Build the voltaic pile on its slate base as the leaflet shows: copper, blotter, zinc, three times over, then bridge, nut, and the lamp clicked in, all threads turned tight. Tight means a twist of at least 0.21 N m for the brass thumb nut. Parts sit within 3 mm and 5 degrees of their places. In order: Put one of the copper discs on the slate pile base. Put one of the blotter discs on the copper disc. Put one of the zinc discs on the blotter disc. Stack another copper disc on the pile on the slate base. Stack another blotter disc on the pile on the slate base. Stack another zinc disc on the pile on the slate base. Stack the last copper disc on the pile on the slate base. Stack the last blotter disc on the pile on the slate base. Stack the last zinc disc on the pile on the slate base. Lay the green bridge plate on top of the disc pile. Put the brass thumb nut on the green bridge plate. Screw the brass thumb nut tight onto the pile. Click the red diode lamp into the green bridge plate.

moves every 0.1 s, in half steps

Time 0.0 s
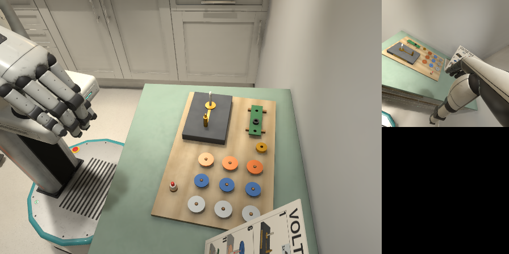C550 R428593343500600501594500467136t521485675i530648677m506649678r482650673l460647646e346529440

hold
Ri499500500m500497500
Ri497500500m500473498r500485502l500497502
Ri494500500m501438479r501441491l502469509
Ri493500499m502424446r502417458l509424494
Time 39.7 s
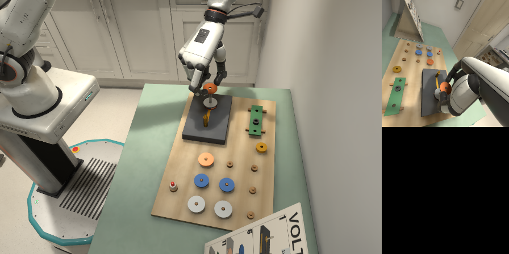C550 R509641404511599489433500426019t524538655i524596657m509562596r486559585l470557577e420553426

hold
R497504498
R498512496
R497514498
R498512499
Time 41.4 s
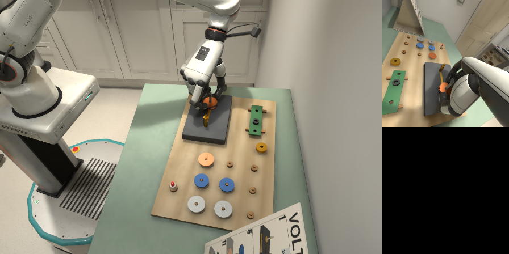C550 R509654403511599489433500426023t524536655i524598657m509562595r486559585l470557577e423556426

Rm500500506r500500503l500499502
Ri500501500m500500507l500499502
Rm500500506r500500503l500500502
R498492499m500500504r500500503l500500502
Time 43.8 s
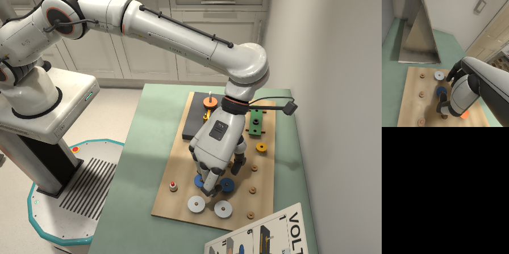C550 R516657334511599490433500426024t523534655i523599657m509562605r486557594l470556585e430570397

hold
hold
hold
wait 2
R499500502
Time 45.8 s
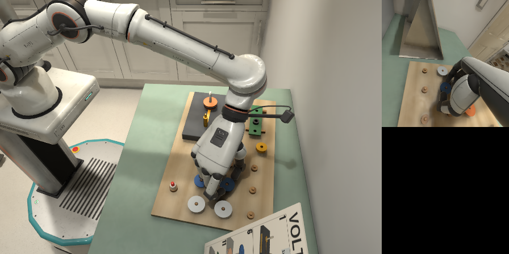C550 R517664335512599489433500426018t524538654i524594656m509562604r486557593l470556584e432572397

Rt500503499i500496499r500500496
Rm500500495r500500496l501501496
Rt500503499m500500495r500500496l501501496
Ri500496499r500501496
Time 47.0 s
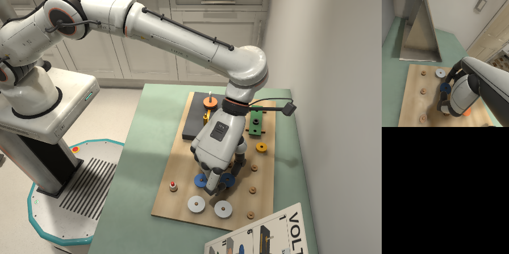C550 R517658336512599489433500426017t524539654i525592656m509562592r486559582l469559574e431570398

R493432537m500500503r500500502l501499502
R490434562m500500504
R489440583r500500502l500499502
R488454595t500503499i500497499
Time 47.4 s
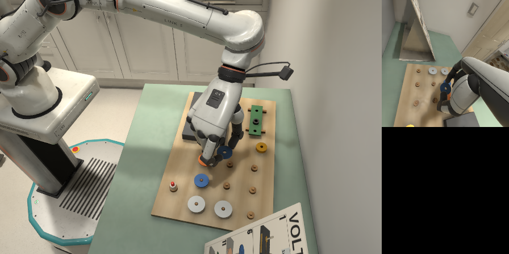C550 R515644351512599489433500426017t524538655i524592656m509562596r486559585l469557577e426562404

R488468598
R487480599t501504499m500500499r500500499l501501499
R486486604i501496499m500500497r500501498l501501498
R485490603m500501497r500501497
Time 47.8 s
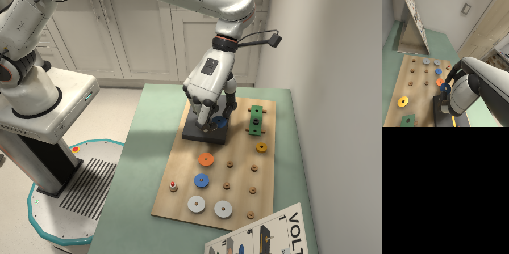C550 R512640372512599489433500426017t524539655i525592656m509563594r486560584l469558576e422555413

R485494605t500504499l500500498
R486498604m500500499
R488502602
R487504592
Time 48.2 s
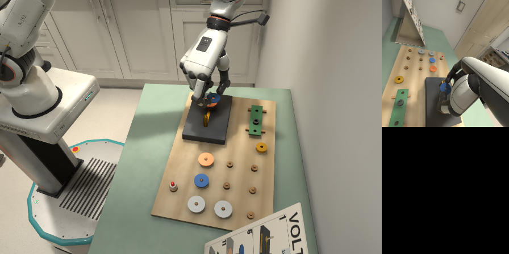C550 R510640395512599488433499426017t524539655i525592656m509563592r486560582l469558574e420553422

R489504573
R492504551
R495502524
R496500505i500497499
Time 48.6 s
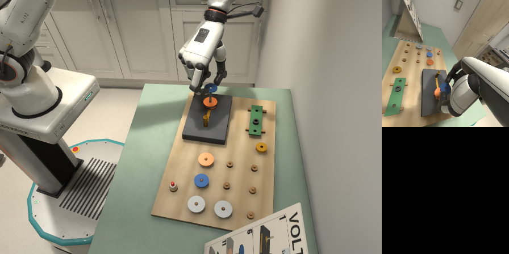C550 R509641404511599488433499426017t524539655i525592656m509563592r486560582l469558574e420553427

R497498498503500500500
Rt501503499i500498500m500500502r500500501l501500501
Rm500500503r500499502l501500502
R498498499i500498499r500499503l501499503
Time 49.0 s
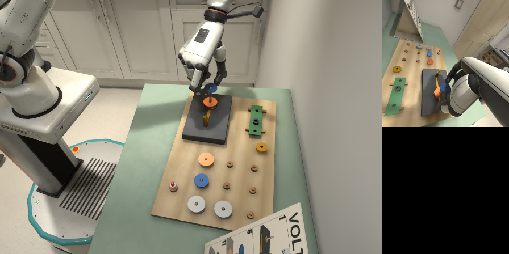C550 R509641404512599489433500426017t524539655i524592657m509563595r486559584l469558576e419552426

Rm500500502
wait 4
R497498498
hold
hold
hold
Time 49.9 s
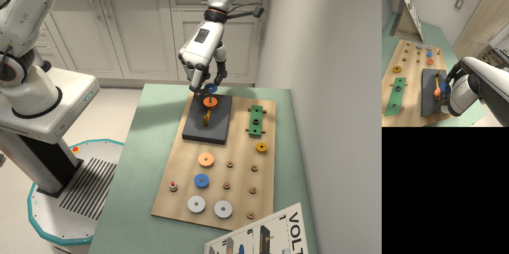C550 R509641404512599489433500426017t525539655i524592657m509563596r486559585l470557577e420553426

R495504496
R495512496
R495514496
R496512499
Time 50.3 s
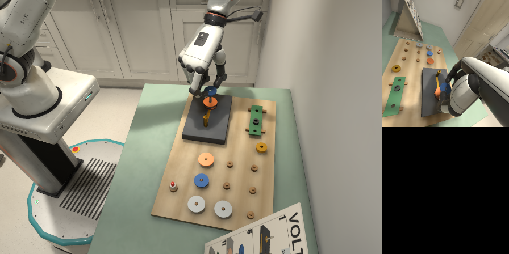C550 R508643403512599489433500426017t525539655i524592657m509563596r486559585l470557577e420553426

R497512500
R498514499
R498520499
R498524499
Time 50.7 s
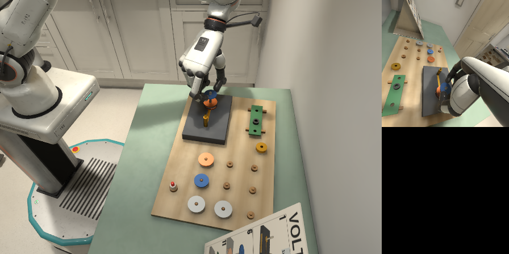C550 R508647403512599489433500426017t525539655i524592657m509563596r486559585l470557577e421554426

R498526499
R497526498t499502499
R497520498t500501500i500499500
R496512499t500499500i500501500
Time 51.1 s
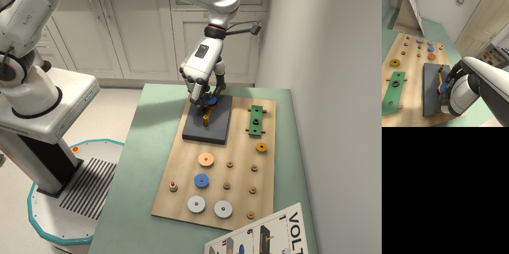C550 R508653403511599489433500426017t524539655i524592657m509563596r486559585l470557577e422555426

Rt500498500i500502500
R498498499t500498500i500502500
Rt500497500i500503500
Rt499497500i499505500m500499504r500500503l500500502
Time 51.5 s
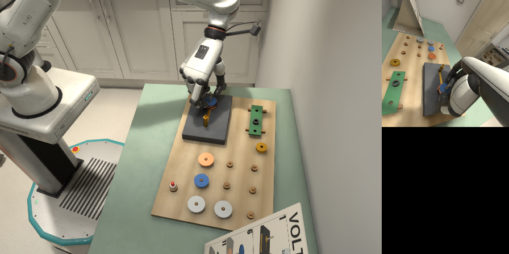C550 R508653403512599489433500426022t524536655i524595657m509563596r486559585l470557577e422555426

Rm500499507r500500504l500499505
Rt500499500m500499507r500501504l501499506
Rm500500505r500500503l501499504
R497492500r500500503
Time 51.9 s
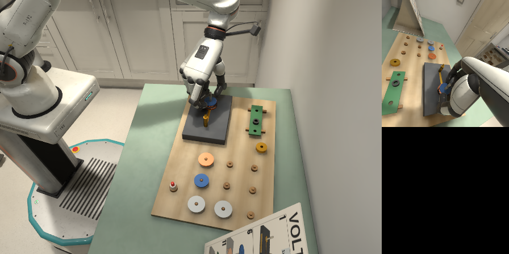C550 R508653403512599489433500426025t524534655i523599657m509561604r486559590l470556583e422555426

R497486500r500499502l500500501
R498476499m500500501r500499502l500500501
R497468493t500498500i500502500
R498458476r500499502
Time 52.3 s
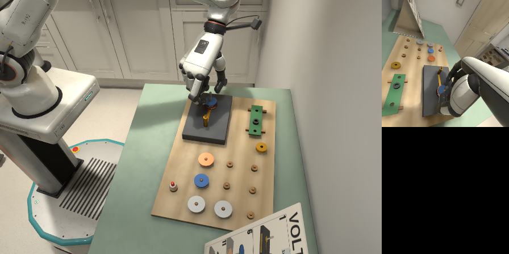C550 R508648403512599489433500426026t524533655i523600657m509562605r486558593l470555584e421554426

R497454453
R500460426
R502468402
R502480392
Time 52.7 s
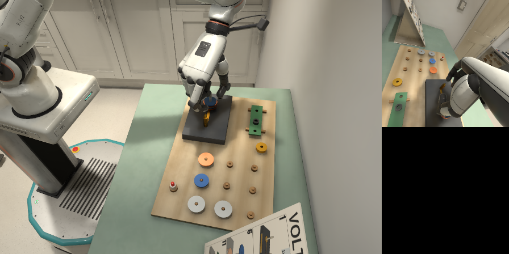C550 R509640385512599490433500426027t524532655i523601657m509562605r486557594l470555584e419552420

R501486390
R500494391
R501498390
R502504388
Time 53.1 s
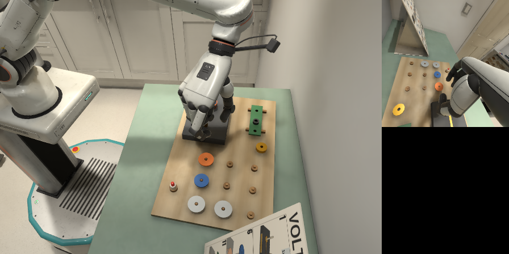C550 R510639361511599491433501426027t524532655i523601657m509562605r486557594l470555585e420554411

R503506391
R502512392
R502518392
R502526398
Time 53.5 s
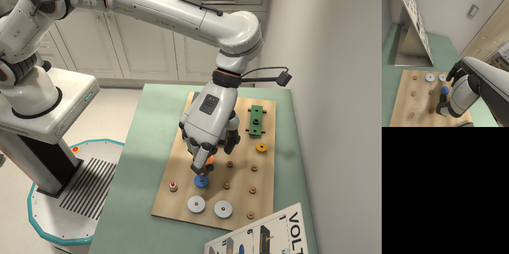C550 R511643338511599491433501426027t524532655i523601657m509562606r486557594l470555585e424559401

R501534400
R502548405
R502558422
R502556452
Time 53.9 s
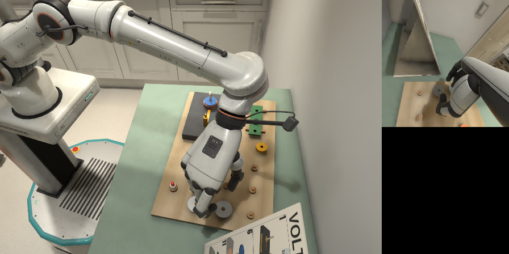C550 R512654319511599491433501426027t524532655i523601657m509562606r486557594l470555585e428570391

R501546478
R501524496
R499506502497500500500
R499498502
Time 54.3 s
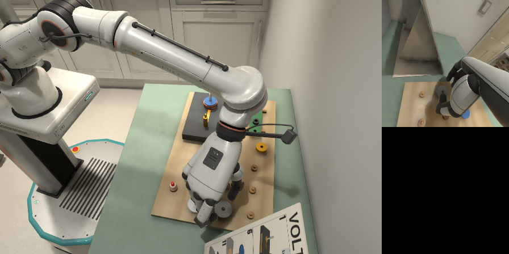C550 R512658318511599490433500426027t524532655i523601657m509562606r486557594l470555585e429573389

hold
R499500502
R502510504
R506520505
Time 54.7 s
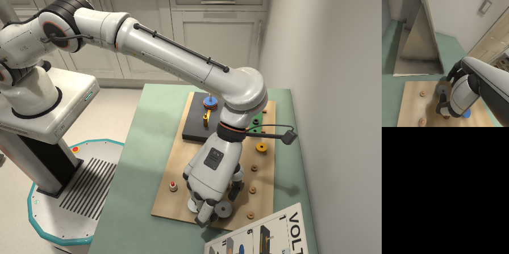C550 R513660318511599490433500426027t524532655i523601657m509562606r486557594l470555585e430573390

R505522504
R502518501t500505500i500498500
R497512500t500507500i500496500
R497506500i500495500
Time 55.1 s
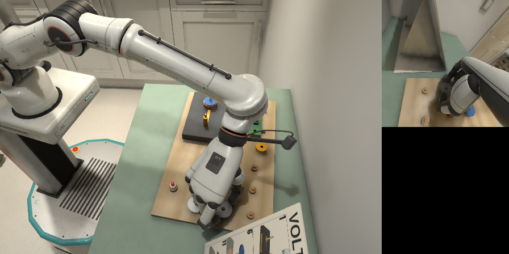C550 R513664318511599490433500426021t524538655i524598657m509562606r486557594l470555585e431576389

Rt500499500i500499500
Rt500500499i500499499m500500498r500500498l501500499
Rt500502499i500498498m500499495r500500496l501501496
Rt500503499i500496499r500500496
Ri500498500m500500495r500500496l501501496
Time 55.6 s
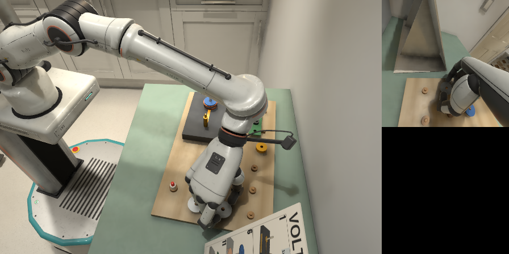C550 R513664318511599490433500426019t524538654i524596656m509561602r486557591l470556582e431576389

Rt500501500m500500496r500500496l500500497
Rm500501497r500501496l500501497
Rt500502500m500501498
Rr499501499
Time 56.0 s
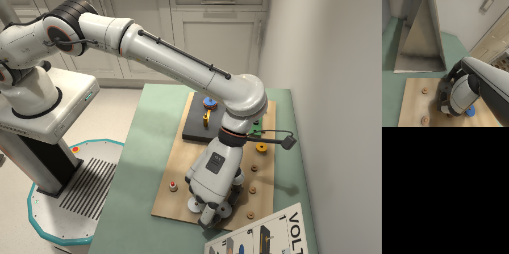C550 R513664318511599490433500426019t524538655i524596656m509562597r486558586l470557577e431576389

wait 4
R499500502
hold
hold
R499494502
R499490502i500497499
R497484500m500500499r500501499
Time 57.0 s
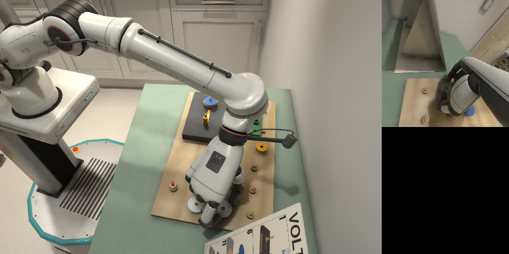C550 R514663318511599490433500426019t524539655i524596656m509562597r486558586l470557577e431576390

R496476502i500498499
R497460508
R498444520m500500501
R496434546
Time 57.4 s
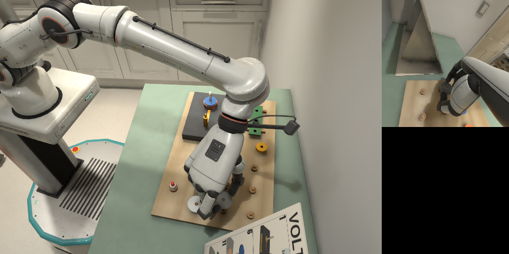C550 R513654321512599489433500426019t524538655i524596656m509562596r486559585l470558577e429572391

R494436572
R493448591500500500500
R493458601
R492470606t500503499i500497500m500500499
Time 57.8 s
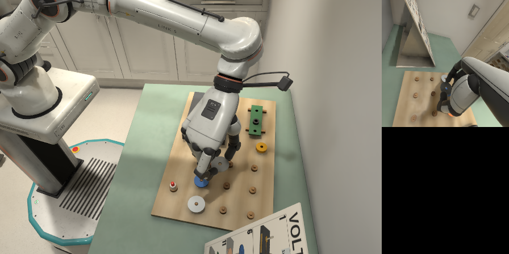C550 R512643341512599489433500426019t524538655i524596656m509562597r486559585l470558577e425561400

R494478607t501503499m500500498l500500499
R493484609i501497499m500500497r500501498
R492488610t501504498i501496498m500501497r500501497l500501498
R491492607
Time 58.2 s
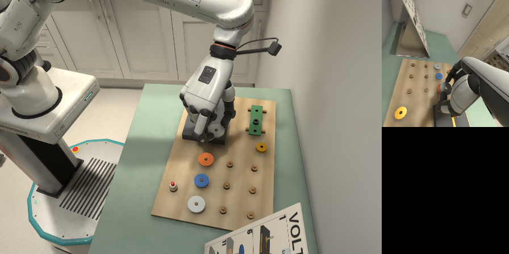C550 R511640365512599489433500426019t524538654i524595656m509563593r486559583l469558576e421554410

R492496606t500504499m500501498l501501498
R494498610r500501499
R492500610
R491502607
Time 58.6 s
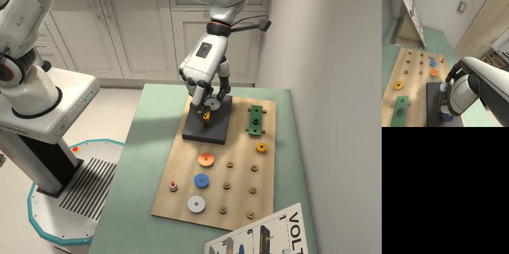C550 R510640385512599488433499426020t524538655i524595656m509564592r486560582l470559574e420552419

R493504599503500500500
R495506578
R496504554
R497502525
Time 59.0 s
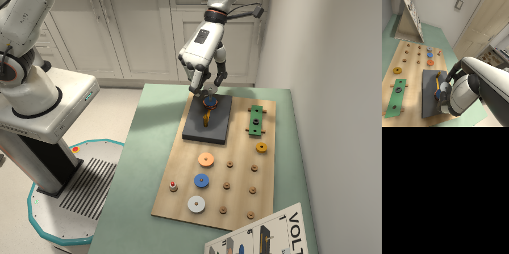C550 R509641404512599489433500426020t524538655i524595656m509564592r486560582l470559574e419552426

Rt500503499i500498500m500500501
R497498498m500499501r499499501l500499501
Rm500499502r499499502l500499502
Rm500499503
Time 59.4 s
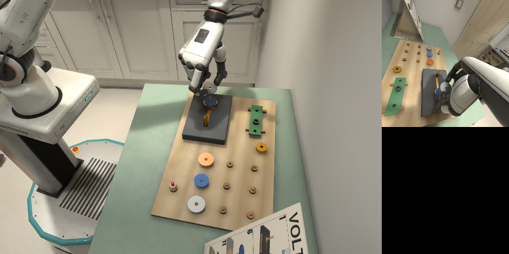C550 R509641404512599489433500426019t524539655i524595657m509563593r485559583l469558576e419552426

Rr500500502l501499502
Rm500500502
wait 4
R497498498
hold
hold
hold
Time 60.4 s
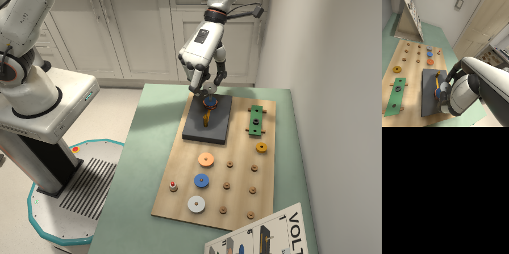C550 R509641404512599490433500426019t524539655i524595657m509562596r486559585l470557577e419552426

R498504499
R500512497
R500514497
R497512498
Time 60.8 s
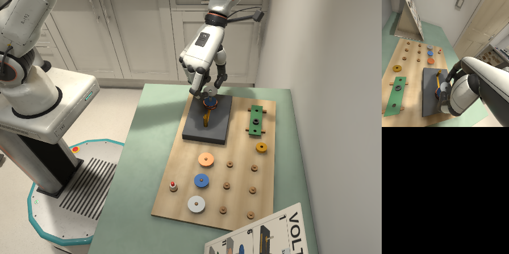C550 R509643403512599489433500426019t524539655i524595657m509562596r486559585l470557577e420553426

R496512499
R498514499
R498528499
R498540499t500502499i500498499r500500501
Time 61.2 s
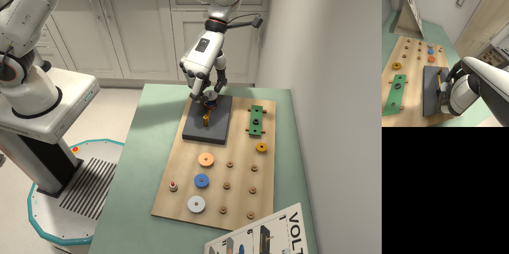C550 R509649403512599489433500426019t524539655i524595657m509562596r486559585l470557577e421554426

R497534498t500501500i500499500r500500501
R497518498t500499500i500501500r500500499
R497504498t500498500i500502500r500500499
Rt500498500i500503500
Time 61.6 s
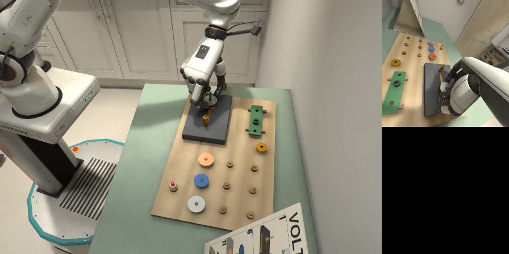C550 R509653403512599489433500426021t524537655i524597657m509562596r486559585l470557577e422556426

R497498500t500497500i500503500
Rt499496500i499504500m500500502r500500502l500500502
Rm500499506r500498504
Rm500499507r500499506l500499502
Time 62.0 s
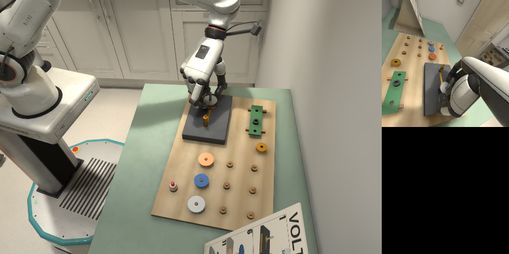C550 R509653403512599489433500426027t523533655i523601657m509562600r486558588l469557579e422555426

R498496499t500499500m500500506r500498504l500500502
R498492499i500499499r500500503l500500502
R497486498m500500502r500500503l501500502
R497476498m500500501l501500502
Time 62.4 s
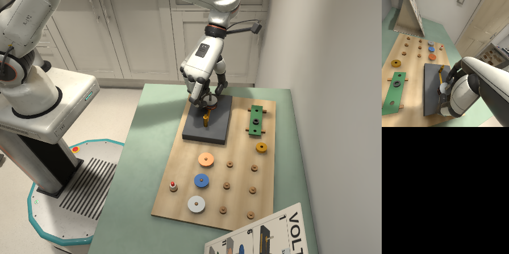C550 R509651403512599490433500426027t523532655i523601656m509562605r486557593l469556582e422555426

R497470493l501500502
R494470471500508500500l500500502
R488474445500516500500l500499502
R486478421500524500500
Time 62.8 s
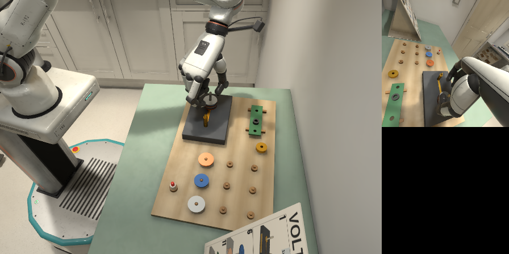C550 R508645395511599489427500432027t523532655i523601656m509562605r486557594l469556584e421554424

R485480402500532500500
R484490397500534500500
R484500397500534500500l501500500
R484512397500534500500
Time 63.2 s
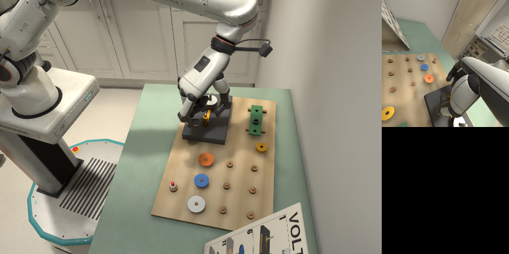C550 R505644373508599487412501452027t523532655i523601656m509562605r486557594l470555584e425558413

R484526399500534500500
R486544413499528502500
R489556433497518500500
R492554460498508499500
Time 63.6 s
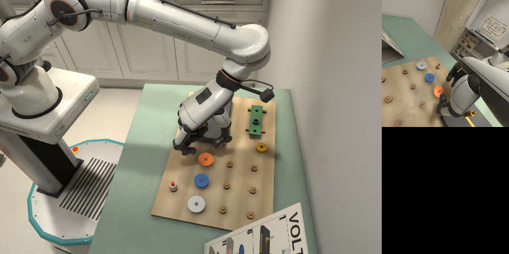C550 R502654356504599485405499469027t523532655i523601656m509562605r486557594l470556584e430568403

R496542482
R498520496498500499500
R497506500
hold
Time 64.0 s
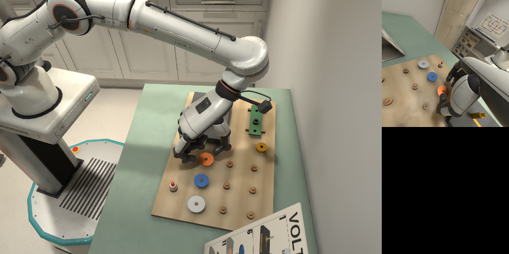C550 R502659355504599485405500470027t523532655i523601656m509562605r486557594l470556584e431570401

hold
hold
hold
R500498500
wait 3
